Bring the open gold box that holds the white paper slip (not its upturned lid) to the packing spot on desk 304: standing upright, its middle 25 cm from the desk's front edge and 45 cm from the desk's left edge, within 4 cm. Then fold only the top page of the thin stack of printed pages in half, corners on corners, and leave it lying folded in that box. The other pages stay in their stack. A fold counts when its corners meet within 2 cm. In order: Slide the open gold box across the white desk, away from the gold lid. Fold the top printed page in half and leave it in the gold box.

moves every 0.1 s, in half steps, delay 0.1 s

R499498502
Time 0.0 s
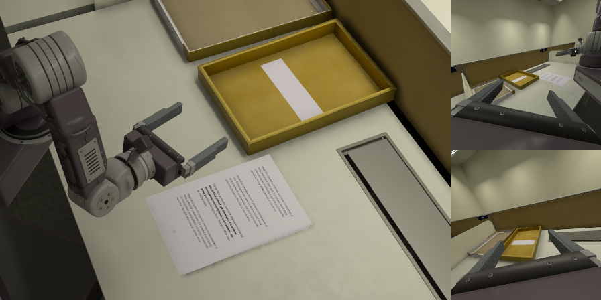C551 R489772485566518573573504432110e433699451 L375767594594520473468532411110e313700578

R497502505499494502500
R493506512495486504496
R489512524490472506500
R483518534486458508497
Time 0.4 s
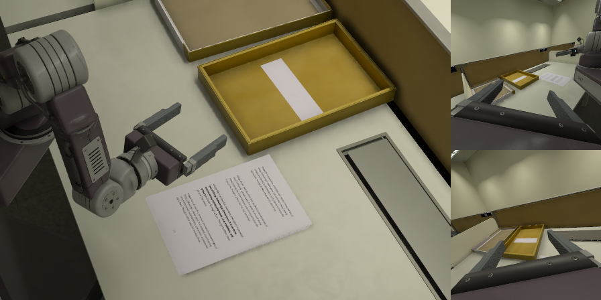C551 R488774488558522579580504440106e435699453 L375767594594520473468532411110e313700578

R477524545481444510500 L499500502
R474526550477434508496
R473528552474430506500
R473530552475428504496
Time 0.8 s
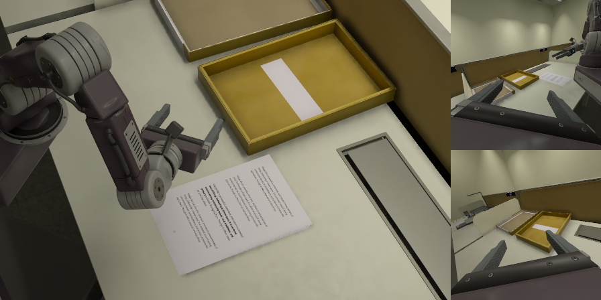C551 R483780498516539591598503482099e445701459 L375767594594520473468532411110e313700578

R475530548477426501500
R477530545477426496496
R478528543479428493500
R481528542483428490496
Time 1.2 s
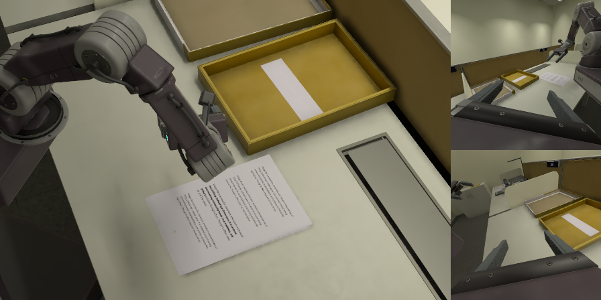C551 R479786507469554578594503535091e457706472 L375767594594520473468532411110e313700578

R484528541485428489500
R487526539486428488497
R488526537489428487500
R491526536492426486496
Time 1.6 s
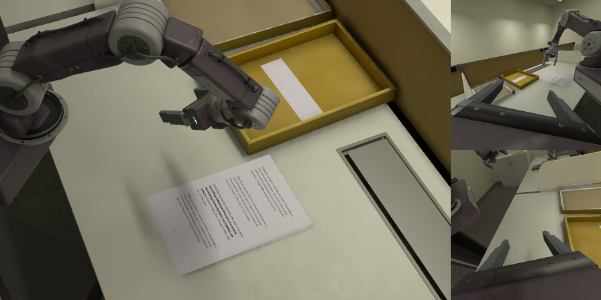C551 R476793517437565542557502582080e465712488 L375767594594520473468532411110e313700578

R497526535494426485500
R499526534496428486496
R501526535498428487500
R504526537501428487496
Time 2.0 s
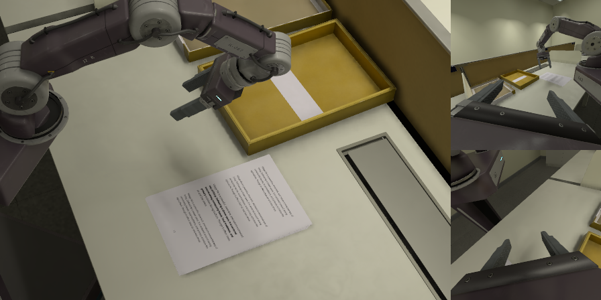C551 R476798523431572508512502599076e468720507 L375767594594520473468532411110e313700578

R507524536502428488500
R510524535503428490497
R512524536503426490500
R514526536505426491496
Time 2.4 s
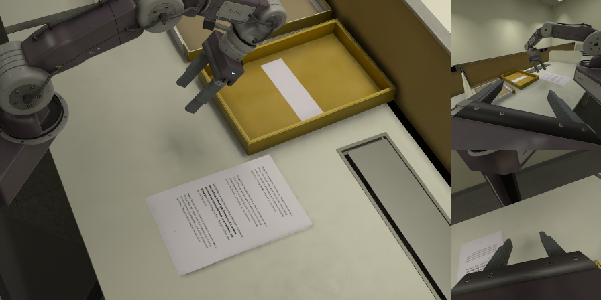C551 R479804531442577473459501591069e466727523 L375767594594520473468532411110e313700578

R517524539506428494500
R519524540506428494496
R521524540505426496500
R525524541505426496497
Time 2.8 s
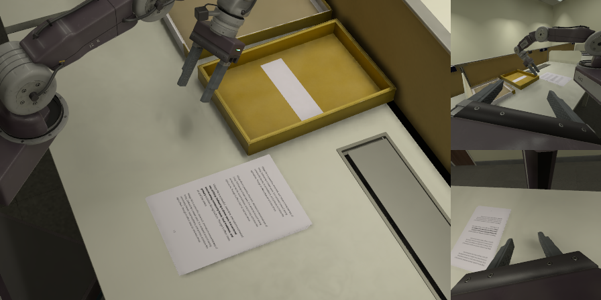C551 R483809540466580450418500557061e459733537 L375767594594520473468532411110e313700578

R526524544504426497500
R527524545505426498496
R527524545504426500500
R529524546503428499497
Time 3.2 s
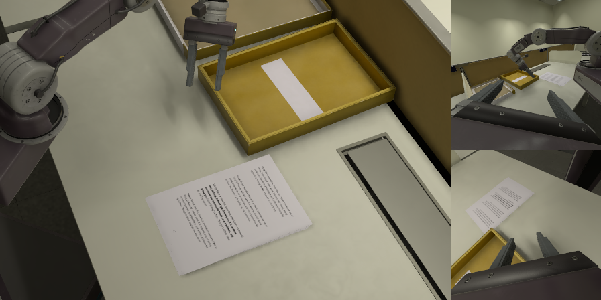C551 R490815551500581442400499499051e452735545 L375767594594520473468532411110e313700578

R527522545503432499500
R525518541503440499500
R519512531501454498500
R514510519501468498500
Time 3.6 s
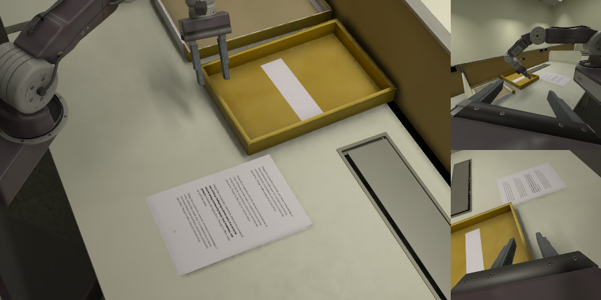C551 R494819558521582446407500463051e446734549 L375767594594520473468532411110e313700578

R508504511503482499500
R503500504
R500498500500498500500
hold
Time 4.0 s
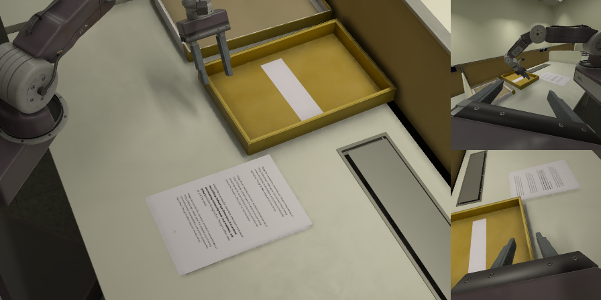C551 R496820560526582449411500455051e445733550 L375767594594520473468532411110e313700578

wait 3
R499498497
R498498495
hold
hold
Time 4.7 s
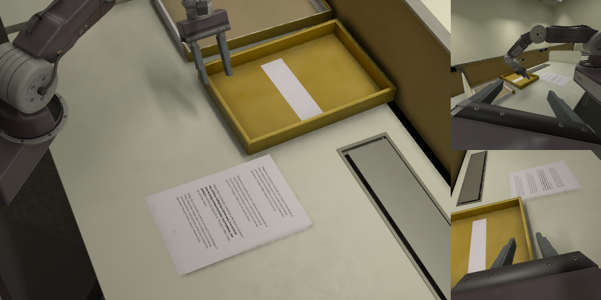C551 R496820560526582449411500455051e445732550 L375767594594520473468532411110e313700578

R499500497500502500497
R502508492
R508520486
R510534483500500500494
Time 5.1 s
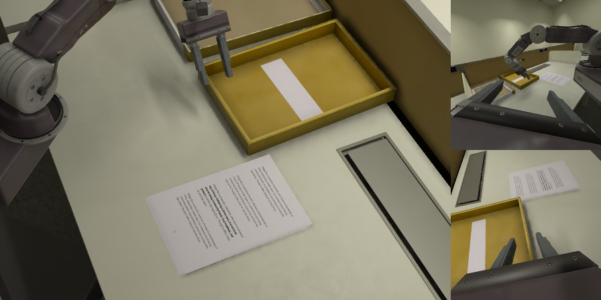C551 R496821559525582448410500456048e446734549 L375767594594520473468532411110e313700578

R509542484501500498489
R504544489
R501542494500500500497
R499536497
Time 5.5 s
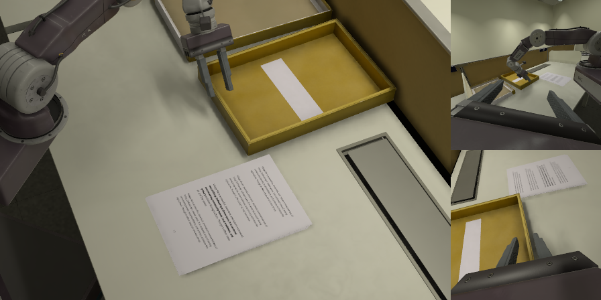C551 R498830556525582448410500456034e448740550 L375767594594520473468532411110e313700578

R498528499
R498514499
hold
hold
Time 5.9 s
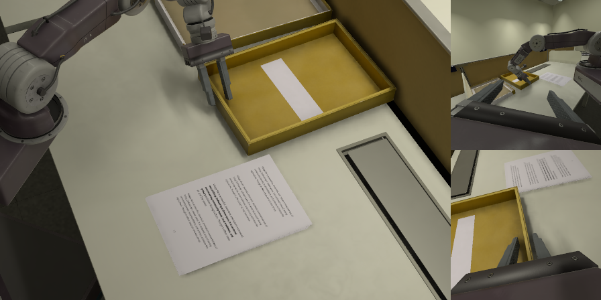C551 R498835556525582448410500456034e448743550 L375767594594520473468532411110e313700578

R501498498503500499474
hold
R499498497500500500500
R498498499
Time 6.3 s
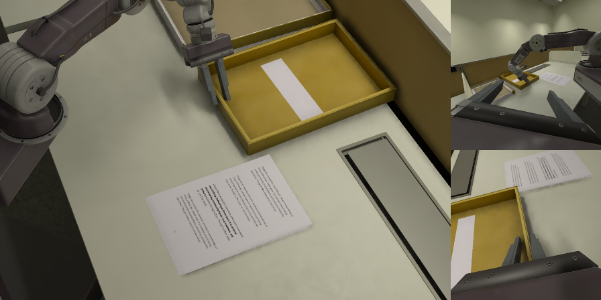C551 R498835556525582449410500456010e448743550 L375767594594520473468532411110e313700578

hold
hold
R482496492
R462496486
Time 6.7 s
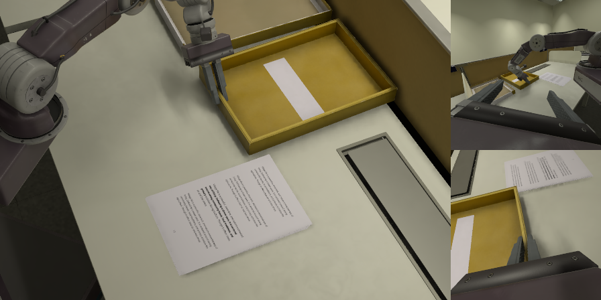C551 R497835556525582449410500456010e448742550 L375767594594520473468532411110e313700578

R439496477
R422496472
R410498468498502499500
R407498466
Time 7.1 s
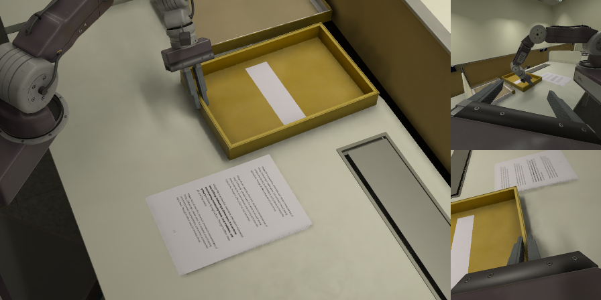C551 R479835550526582448410500456010e442730551 L375767594594520473468532411110e313700578

R405498465500504500500
R405496465
R405496465
R407498466
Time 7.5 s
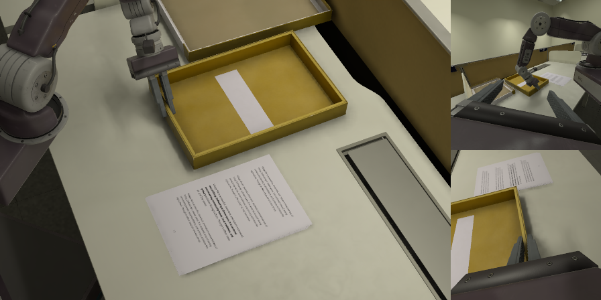C551 R461835544525582448410500457010e432722553 L375767594594520473468532411110e313700578

R407498466500502500500
R406498468500504500500
R404498467
R407498466
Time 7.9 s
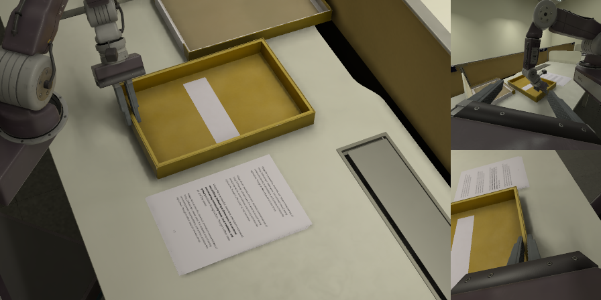C551 R439835536524582448409500458010e421718556 L375767594594520473468532411110e313700578

R407498466500502500500
R407498466
R410500468500504500500
R417500472
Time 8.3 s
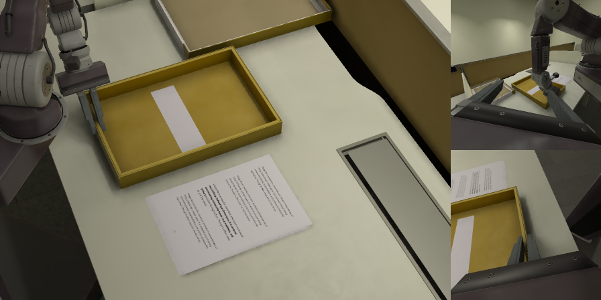C551 R422835530524582448409500459010e406716557 L375767594594520473468532411110e313700578

R435500477
R456498484
R478498490
hold
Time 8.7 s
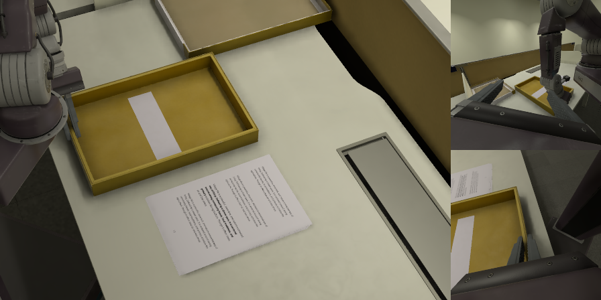C551 R412835526523582447409500459010e397716556 L375767594594520473468532411110e313700578

R500500500
hold
hold
hold
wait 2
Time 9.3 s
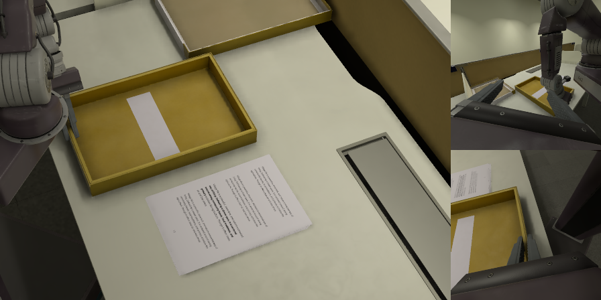C551 R412835527523582447408500460010e397716556 L375767594594520473468532411110e313700578

hold
R500500500500500500526
hold
R501498498
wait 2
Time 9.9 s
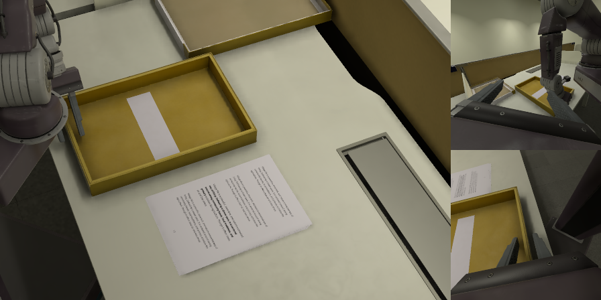C551 R412835527523582447408500460036e397716556 L375767594594520473468532411110e313700578

R501500498
hold
R501496498
R500486500
R498468503
R501446507
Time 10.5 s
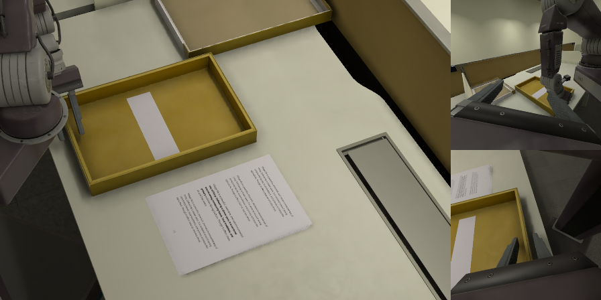C551 R412832527523582447408500460036e397713554 L375767595594520473468532411110e313700578

R506426510
R536428506500500500509
R583450496
R618474486498500499518
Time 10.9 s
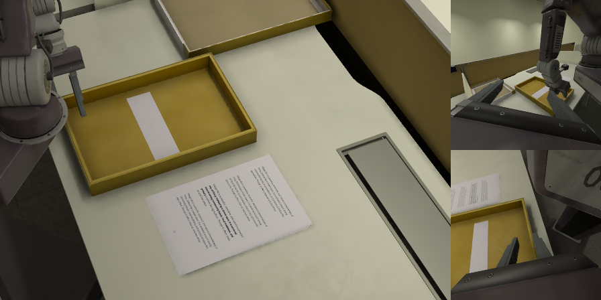C551 R419819529523582448408500460044e404702546 L374767594594520473468532411110e313700578

R630484477498500499500
R630488465499500497511
R624490450499498497500
R618494438499496497510
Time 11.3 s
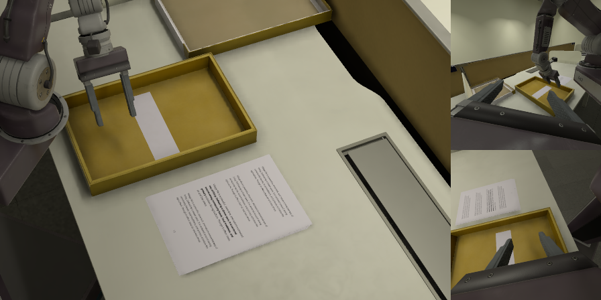C551 R446816522522582447408499460065e424699540 L375767595594520473468532411110e313700578

R612500427
R610502422500498496511
R609502421
R607502420499496497511
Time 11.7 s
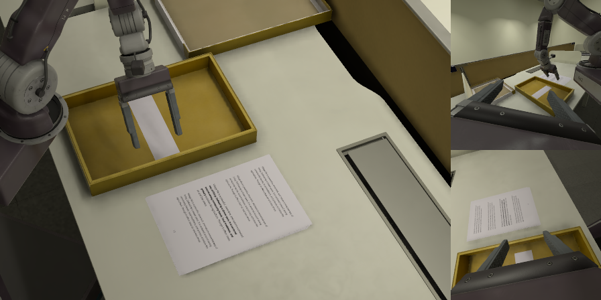C551 R469817506522582448408499460086e441700529 L375767594594520473468532411110e313700578

R607502420
R604504421499498497508
R600510423499498497500
R589520431499498497504
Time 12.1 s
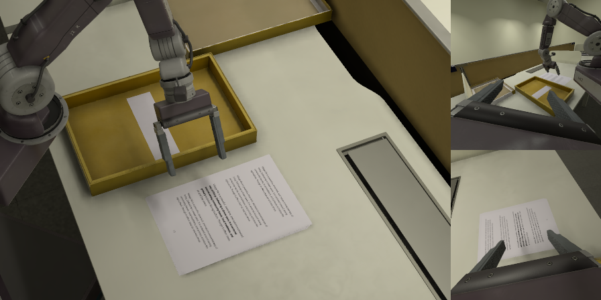C551 R493819488523582448409499459109e454703516 L375767594594520473468532411110e313700578

R575532439
R560536451 L498498499
R543530464
R525518480
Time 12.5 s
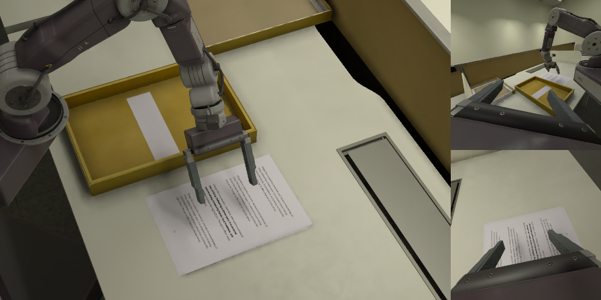C551 R505826479523582448409499459109e463711508 L375767594594520473468532411110e313700578

R509506491
hold
hold
hold
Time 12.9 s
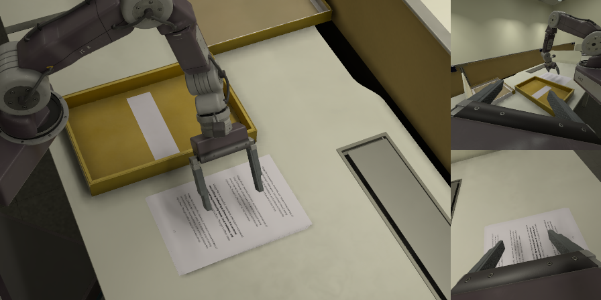C551 R505826478524582448409500458109e464712508 L375767594594520473468532411110e313700578

hold
hold
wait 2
R496514500
R496530500
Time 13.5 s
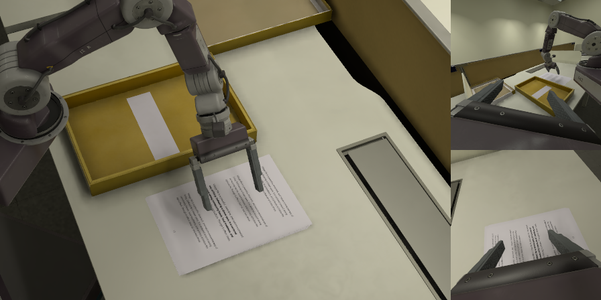C551 R505827479524582448409500458109e464713508 L375767594594520473468532411110e313700578

R497540501500498500500
R497542501
R497536501
R497526501
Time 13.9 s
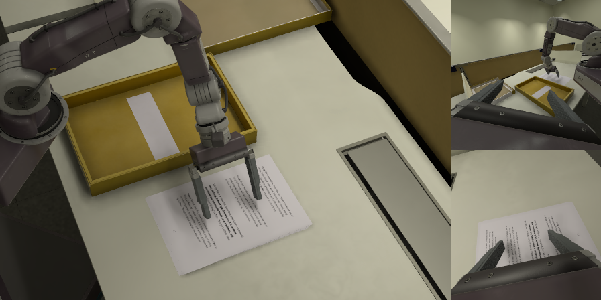C551 R505836479524582448409500458109e468720509 L375767594594520473468532411110e313700578

R498514499
hold
hold
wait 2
R498500499
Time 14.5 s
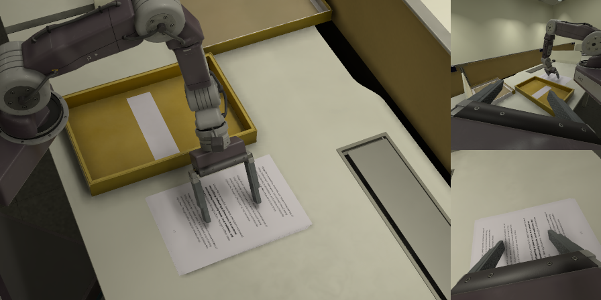C551 R505838479524582448409500458109e469722509 L375767594594520473468532411110e313700578

R498502499
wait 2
R498500499
R498502499
hold
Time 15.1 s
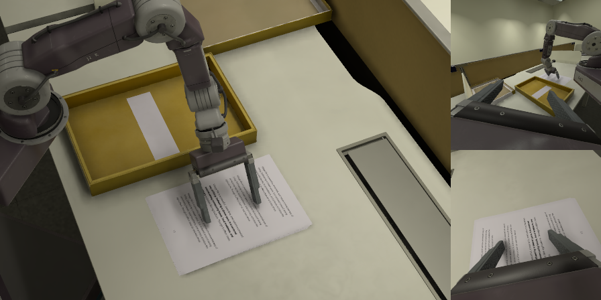C551 R505838479524582448409500458109e469722509 L375767594594520473468532411110e313700578

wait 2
R498502499501502498500
hold
R498502499
R500502500502500501500
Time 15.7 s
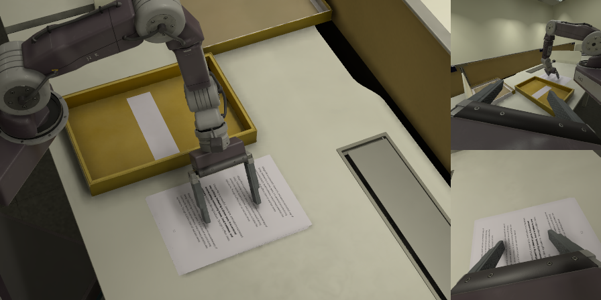C551 R505838479524582448409500458109e469722509 L375767594594520473468532411110e313700578

hold
R498502499
hold
hold
R498502499500502500490
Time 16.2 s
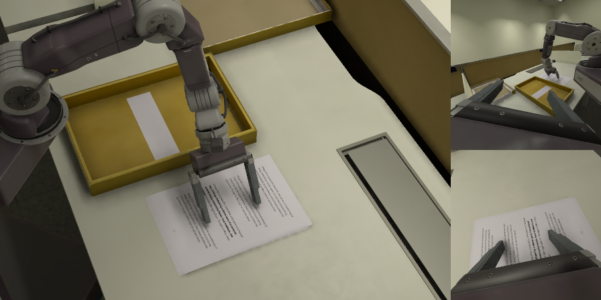C551 R505838479524582448409500458109e469722509 L375767594594520473468532411110e313700578

hold
hold
R500502500503500499497
hold
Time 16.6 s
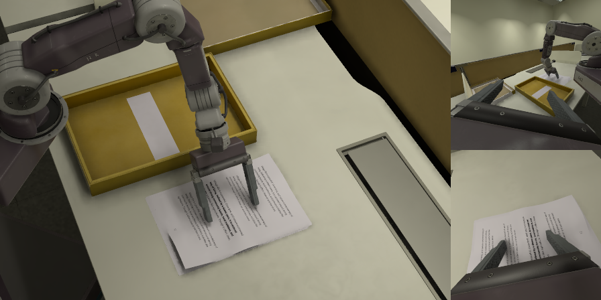C551 R505838479524582448409500459097e469722509 L375767594594520473468532411110e313700578

hold
R498502499500500500500
hold
R500502500500500500490
hold
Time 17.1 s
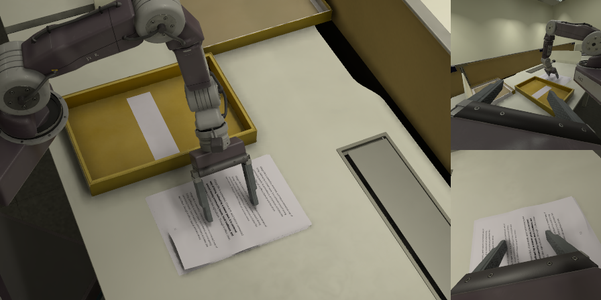C551 R505838479524582448409500459087e469722509 L375767594594520473468532411110e313700578

R498502499501500498497
hold
hold
hold
